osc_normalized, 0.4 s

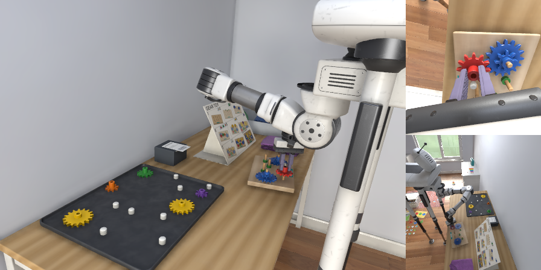R 401 -294 80, 0 0 -100, 81 59 0, 21. Base. Camera 59 761 553, 56 -77 -32, -80 -60 5

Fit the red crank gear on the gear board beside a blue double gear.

[0.000, 0.001, -0.137, 0.000, 0.000, 0.000, 1.00, 0.000, 0.000, 0.000]
